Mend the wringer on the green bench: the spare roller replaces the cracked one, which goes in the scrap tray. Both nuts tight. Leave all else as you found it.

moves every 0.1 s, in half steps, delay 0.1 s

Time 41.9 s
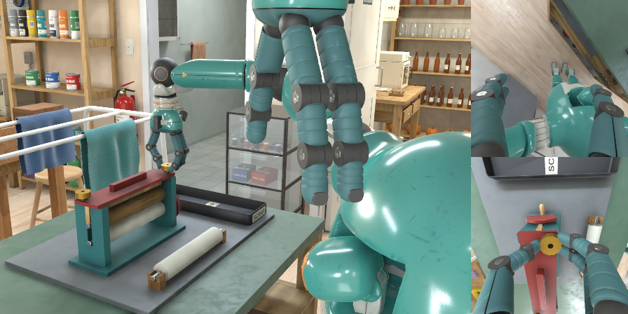C515 R459590554500600500593500464023t500480645i512520647m488520646e531534535 L511521338500600501473499596126t500575645i512426647m488426647e557500291

R502498499500384500500t500530485i500475489m500476490
R502498499500382500500t500533483i500473488m500474489
R503498501501382502500
R503498501501382502500e504506503
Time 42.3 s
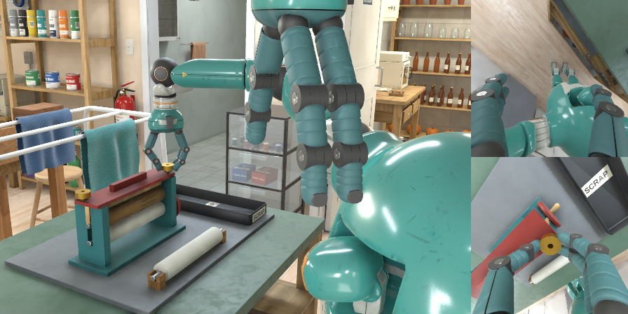C515 R459590554500600500588500547023t500479645i512520647m488519646e531533535 L510522338500600501473499596126t500575645i512426647m488426647e557500291

R501498502500382500500
R501498502500382500500
R501498502500384500500
R501498502501384502500
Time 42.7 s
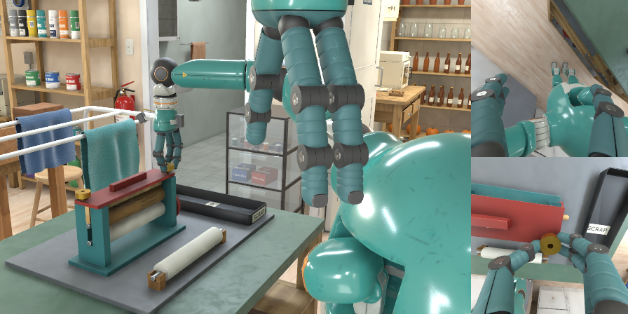C515 R459590554500600500521500598023t500479645i512520647m488519646e531534535 L511522338500600501473499596126t500575645i512426647m488426647e557500291

R501498502500384500500
R501496502500382500500
R501494502500390500500e501506502
R501496502500430500500
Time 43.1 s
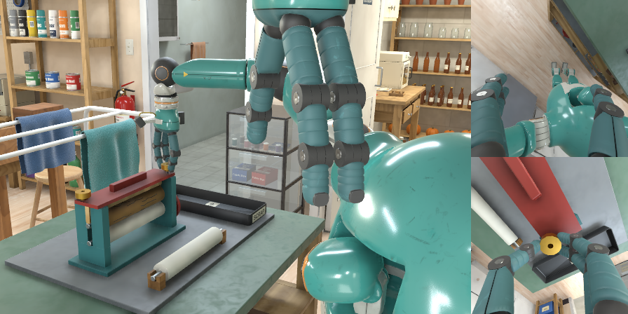C515 R459590554500600500440500580023t500480645i512520647m488519646e531533535 L511522338500600501473499596126t500575645i512426647m488426647e557500291

R500498500498474501500
Rt500530485i500475489m500476490
Rt500525489i500479492m500480492
R499496498t500523490i500480492m500481493
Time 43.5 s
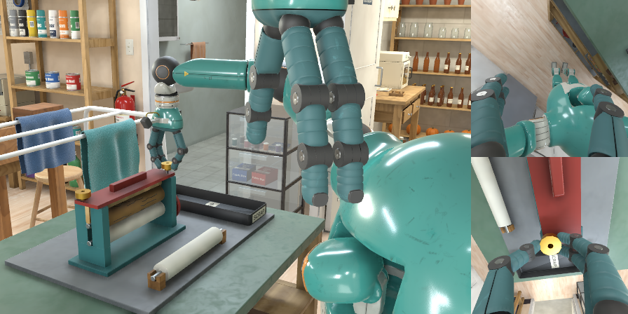C515 R459589554500600500418500557023t500480645i512520647m488519646e531534535 L511522338500600501473499596126t500575645i512426647m488426647e556500291

R500486500
R505474502500508500500
R529470502500538500500
R556472505500570500500t500525489i500479492m500480492
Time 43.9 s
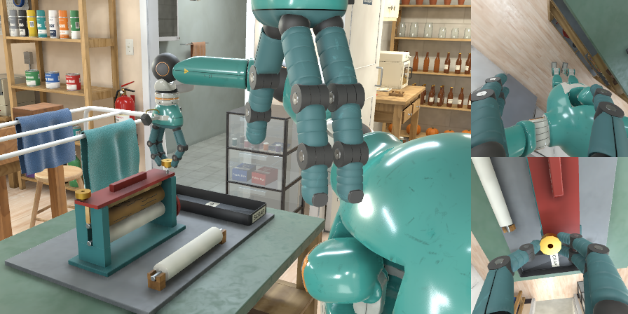C515 R460587554500600500419500559023t500479645i512520647m488520647e532534535 L510522338500600501473499596126t500575645i512426647m488426647e556500291

R576486508500596500500t500528486i500476490m500477490e571514515
R578502509500610500500t500531484i500474489m500475489e576518512
R571522508499614498500t500532483i500473488m500474488e570514506
R559538506499616498500e558510502
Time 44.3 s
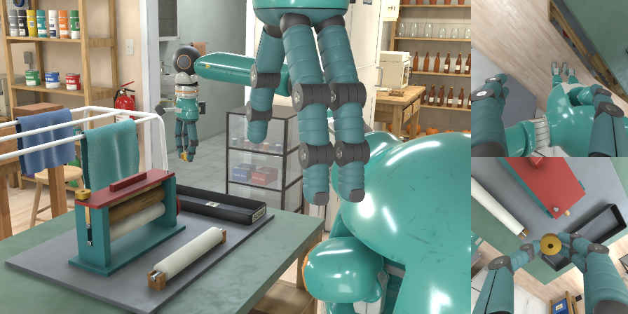C515 R474584555499600500471500596023t500480645i512520647m488519646e546537538 L511521338500600501473499596126t500575645i512426647m488426647e557500291

R541552504500616500500e546508500
R530568504500618500500e534504499
R520578503498616501500e521502500
R514586501498616501500e512502500
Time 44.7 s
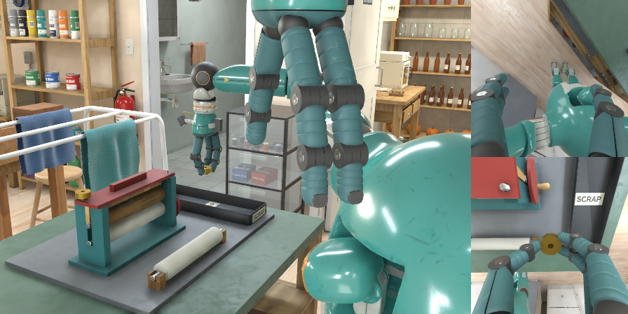C515 R484595556500600500553500585023t500480645i512520647m488519646e556538538 L511522338500600501473499596126t500575645i512426647m488426647e556500291

R512590500499614498500e500502500
R510588501500614500500e494500501
R507586501500614500500e487500501
R504582500500608500500e480500502
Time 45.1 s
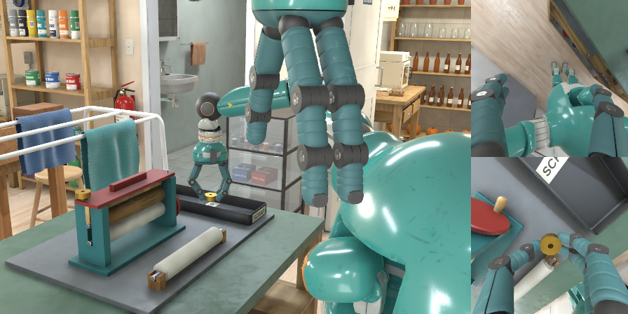C515 R486614557500600500599500516023t500480645i512520647m488519646e557538538 L510522338501600501473499596126t500575645i512426647m488426647e557500291

R502566499500582500500
R500546500501556502500
R501532502500528500500
R500522500
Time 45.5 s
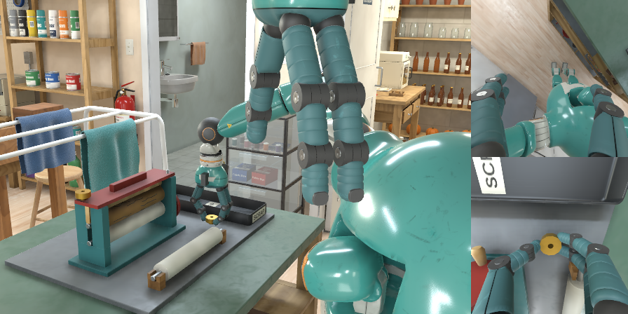C515 R487628557500600500590500455023t500480645i512520647m488519646e552538539 L511521338500600501473499596126t500575645i512426647m488426647e557500291

R499510498
R500502500
hold
hold
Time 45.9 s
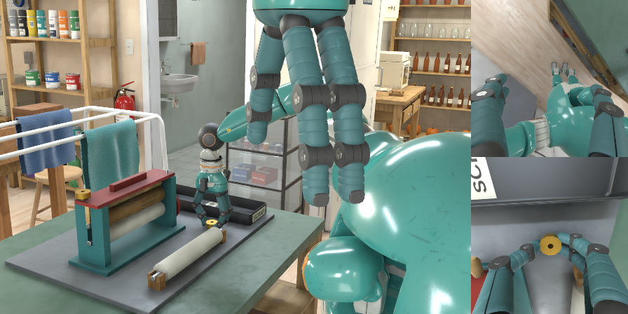C515 R487631557500600500588500452023t500480645i512520647m488519646e551538539 L511522338500600501473499596126t500575645i512426647m488426647e557500291

Rt500517493i500485495m500486495
Rt500499500i500499500m500499500
Rt500498500i500501500m500501500
Rt500498500i500503500m500503500
Rt500498500i500504500m500504500
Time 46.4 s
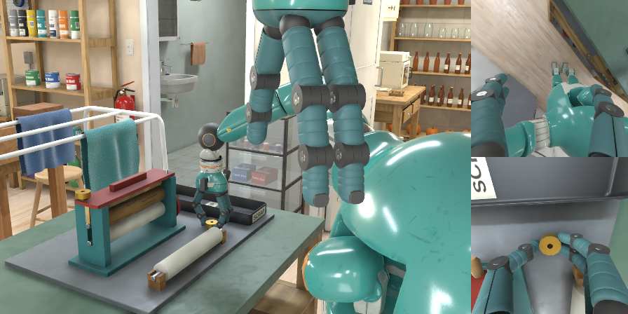C515 R487631557500600500588500452027t500477645i512521647m488521647e551538539 L511522338500600501473499596126t500575645i512426647m488426647e557500291

Rt500493500i500509500m500509500
Rt500491500i500509500
Rt500494501i500509500
Rm500502500
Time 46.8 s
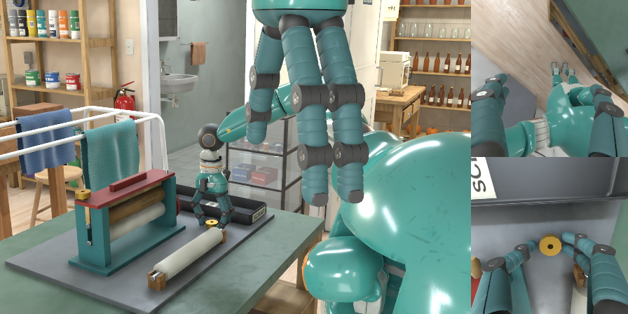C515 R487631557500600500588500452042t500470645i512529647m488529647e550538539 L511522338500600501473499596126t500575645i512426647m488426647e557500291

Ri500501500
Ri500498500
hold
R500492500
R500480500
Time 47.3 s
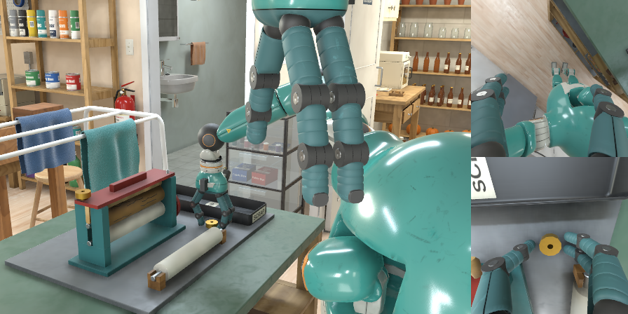C515 R487631557500600500588500452044t500469646i512531647m488530647e551538539 L511522338500600501473499596126t500575645i512426647m488426647e557500291

R500458500
R500434500500502500500
R496412497500510500500
R492398493500522500500
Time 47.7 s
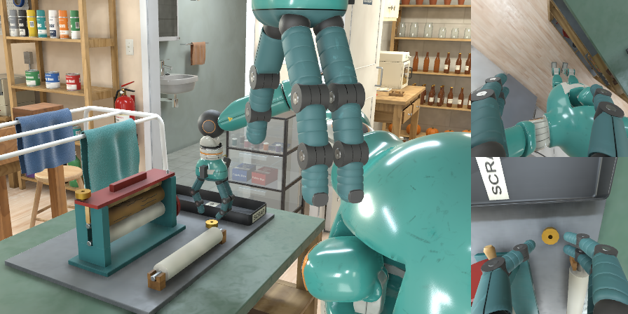C515 R487620557500600500587500451044t500469646i512530647m488530647e554537538 L511522338500600501473499596126t500575645i512426647m488426647e557500291

R486392487500538500500e510490497
R481390483499550498500e498492497
R473388481499560498500e485490497
R466392476500566500500e471486498
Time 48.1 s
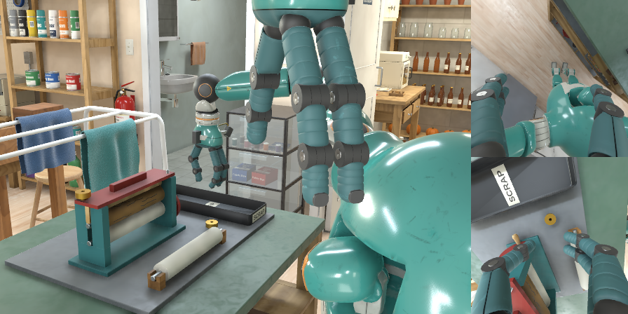C515 R484597554500600500568500427044t500469646i512530647m488530647e557534537 L511522338501600501473499596126t500575645i512426647m488426647e557500291

R452408463500568500500e455486498
R433434446499572498500e432488497
R417464434499570498500e416492494
R408484430500566500500e412496490
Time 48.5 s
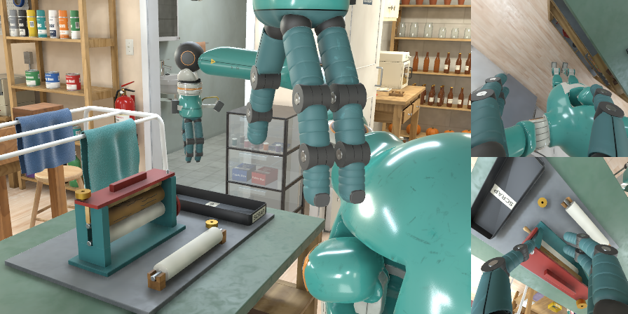C515 R472579545500600500524500403044t500469646i512530647m488530647e547532537 L511521338500600501473499596126t500575645i512426647m488426647e557500291

R407498428500562500500
R407500428498560501500
R406500427498562501500
R407500428500562500500
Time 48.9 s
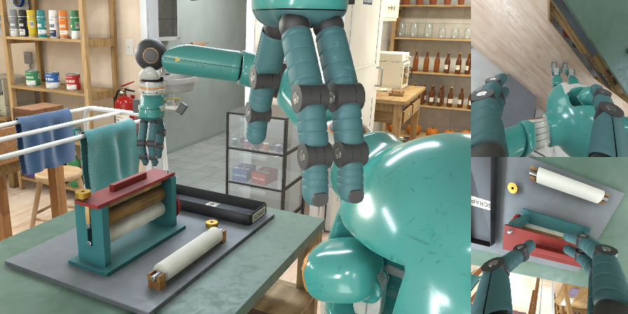C515 R452578530500600500478500402044t500469646i512530647m488530647e528531533 L511522338500600501473499596126t500575645i512426647m488426647e556500291

R406502427500562500500
R407502428500562500500
R412500433501558502500e413502443
R422500439501552502500e425498441
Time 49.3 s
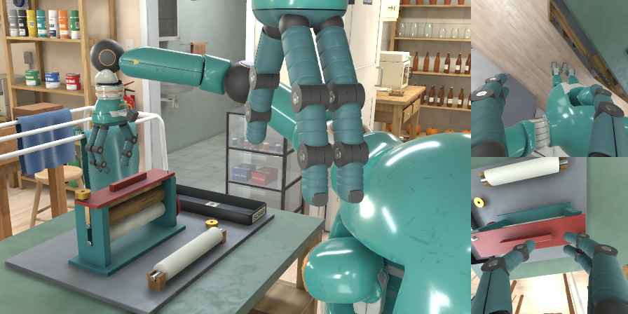C515 R431578514501600500437500422044t500469646i512530647m488530647e506533524 L511522338500600501473499596126t500575645i512426647m488426647e557500291

R441498453501540502500
R463500471500526500500
R480502486500514500500
R490500494
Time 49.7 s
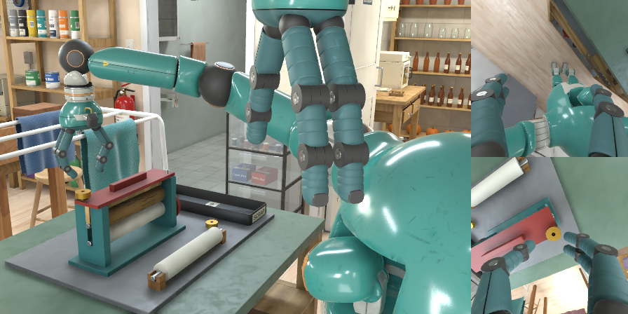C515 R420578505501600500419501441044t500469646i512530647m488530647e493533513 L511522338500600501473499596126t500575645i512426647m488426647e557500291

R496500497501502502500
R499500498
R500500500
hold
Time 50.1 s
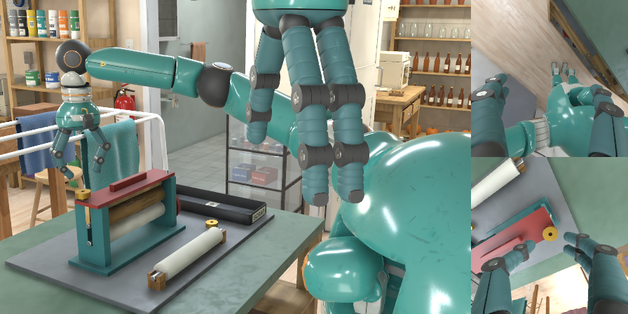C515 R419578505500600501418500442044t500469646i512530647m488530647e492533512 L511522338500600501473499596126t500575645i512426647m488426647e557500291

hold
R498512501
R498528501
R499546503
R499554503
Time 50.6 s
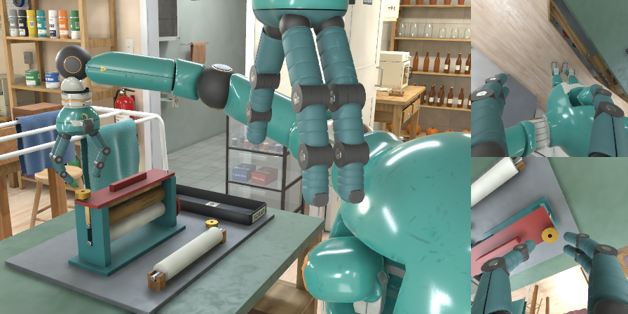C515 R419582505500600501418500442044t500469646i512530647m488530647e492534513 L511522338500600501473499596126t500575645i512426647m488426647e557500291

R501548502
R500532500
R500516500
hold
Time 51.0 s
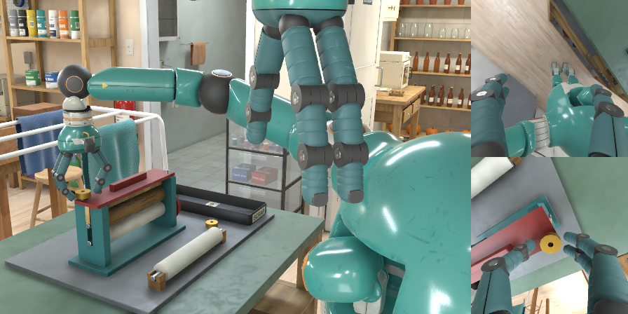C515 R419591505500600501418500442044t500469646i512530647m488530647e493537515 L511522338500600501473499596126t500575645i512426647m488426647e557500291

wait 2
Rt500506500i500495500m500495500
hold
R501500497t500506500i500495500m500495500
R501500497500498500500t500506500i500495500m500495500
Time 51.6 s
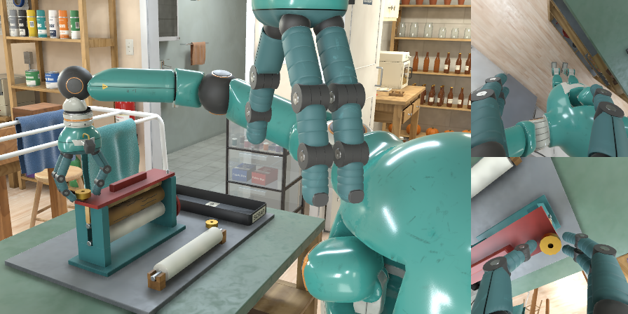C515 R419591505500600501418500442037t500473646i512527647m488527647e493538515 L511522338500600501473499596126t500575645i512426647m488426647e557500291

Rt500506500i500495500m500495500
Rt500506500i500495500m500495500
R500500500498498501500t500501499i500495500m500495500
Rt500503499i500499500m500499500
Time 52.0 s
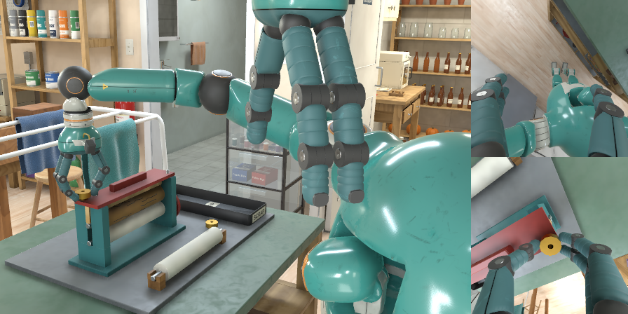C515 R419591505500600501419500441028t500477646i512522647m488523647e493538515 L511522338500600501473499596126t500575645i512426647m488426647e557500291

R500500500500498500500t500516494i500490496m500489496
R500500500502488499500t500529487i500481492m500480492
R498500501500448500500t500536480i500474488m500473488
R497498499500406500500t500534481
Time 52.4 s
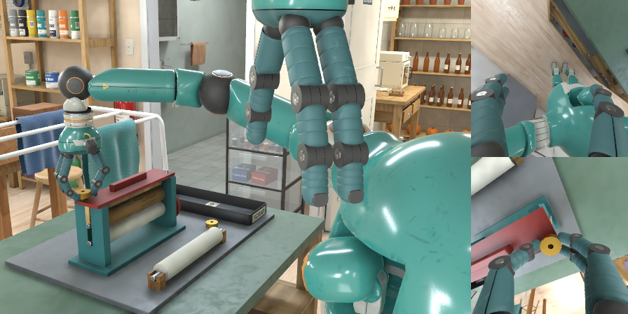C515 R419591505500600500422500438025t500479646i512520646m488521647e493538515 L511522338500600501473499596126t500575645i512426647m488426647e557500291

R497498499500384500500
R497498499500378500500t500533482
R498498497500380500500
R498498497500378500500e501496497
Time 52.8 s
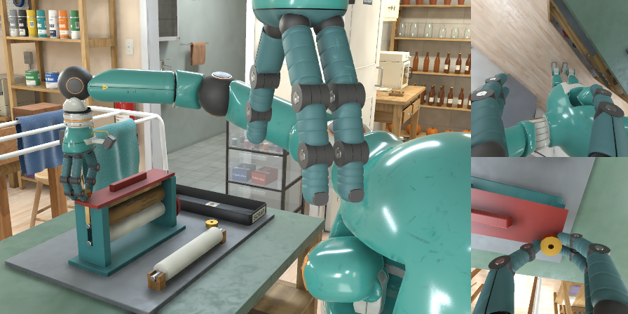C515 R419591505500600500487500401023t500480645i512520646m488521646e493539515 L511521338500600501473499596126t500575645i512426647m488426647e557500291

R498498497500380500500
R500498496500378500500
R500498496500378500500
R500498496500378500500
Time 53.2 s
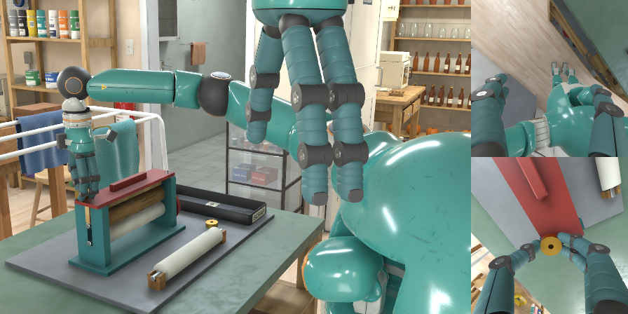C515 R419591505500600500569500428023t500480645i512520646m488521646e492539514 L511522338500600501473499596126t500575645i512426647m488426647e557500291

R502498495500380500500
R502498495500378500500
R503498496500378500500
R503498496500378500500
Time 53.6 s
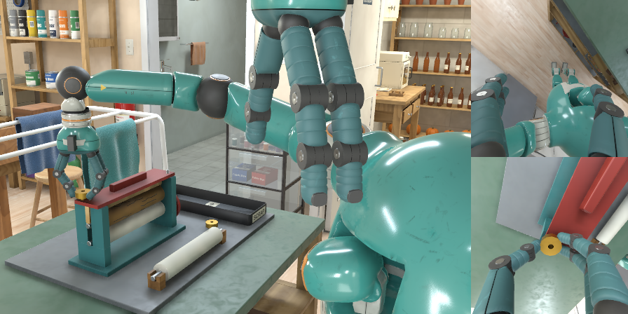C515 R418591505500600500600500508023t500480645i512520646m488521646e492540514 L510522338500600501473499596126t500575645i512426647m488426647e557500291

R503498496500380500500
R503498498498380501500e504496503
R503498498498378501500
R503498498500380500500
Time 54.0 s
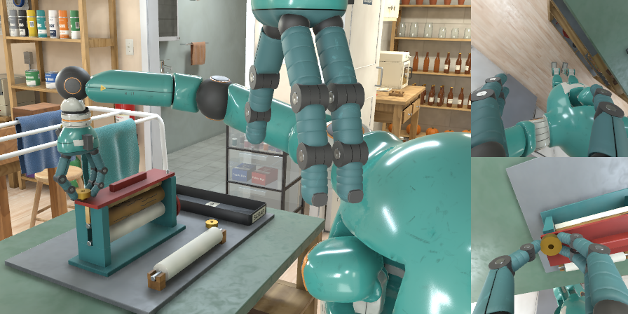C515 R418591504500600500556500583023t500480645i512520646m488521646e492540514 L510522338500600501473499596126t500575645i512426647m488426647e557500291

R504498500500378500500
R503498501500378500500
R503498501500380500500
R503498501498380501500
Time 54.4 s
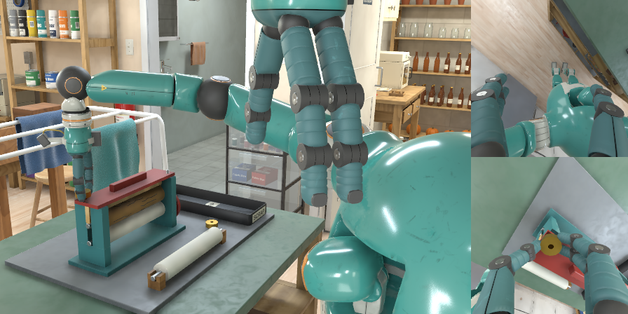C515 R419591504500600500471500596023t500480645i512520646m488521646e492541515 L510522338500600501473499596126t500575645i512426647m488426647e557500291

R501498502498378501500
R501498502500388500500
R501498502500430500500
R500498500500472500500
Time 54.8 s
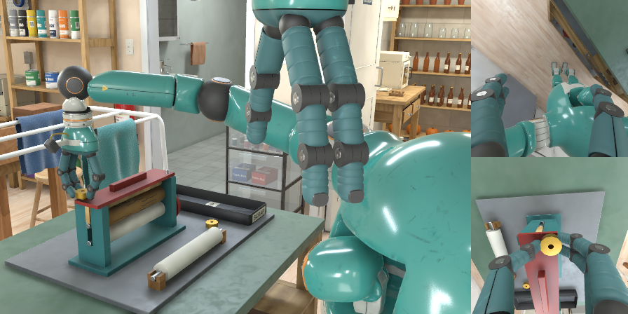C515 R419591504500600500409500541023t500480645i512520646m488521646e492542515 L511522338500600501473499596126t500575645i512426647m488426647e557500291

hold
hold
Rt500526488i500480493m500479492
R498498501500502500500t500509497i500493498m500493498
R498498501500504500500t500499500i500501500m500501500
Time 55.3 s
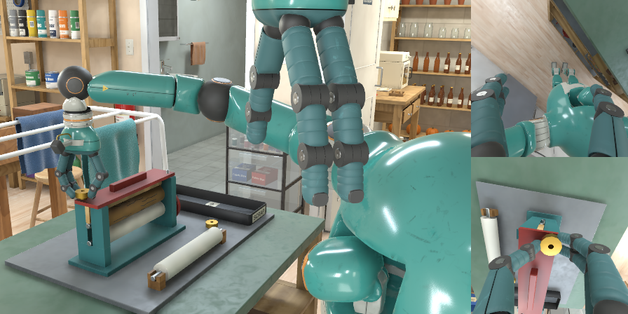C515 R419591504500600500404500529023t500480645i512520646m488521646e492542515 L511522338500600501473499596126t500575645i512426647m488426647e557500291

R500498500500506500500t500498500i500502500m500502500
R500500500500510500500t500498500i500503500m500503500
R500500500500520500500t500497500i500504500m500504500e502492499
R500500500500556500500
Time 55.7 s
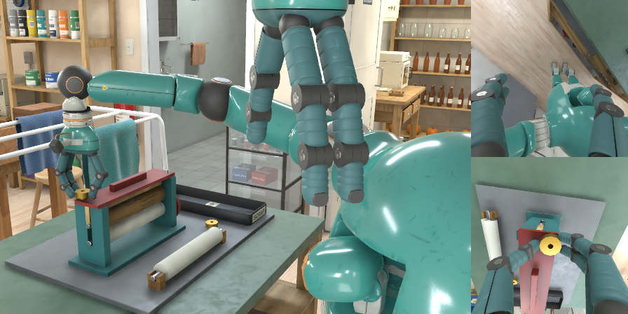C515 R419591504500600500406500533029t500476646i512522646m488523646e492542515 L511522338500600501473499596126t500575645i512426647m488426647e557500291

R500498500500594500500t500498499m500502500
R500500500499614498500t500498500
R499500498500618500500i500501500
R497500499500618500500
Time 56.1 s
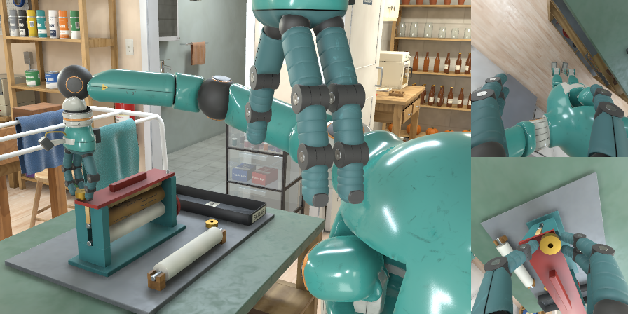C515 R419591504500600500440500580035t500474645i512525646m488526647e492541515 L511522338500600501473499596126t500575645i512426647m488426647e557500291

R498500501500616500500
R500500500500618500500
R500500500500616500500
R498500501500616500500e502492499
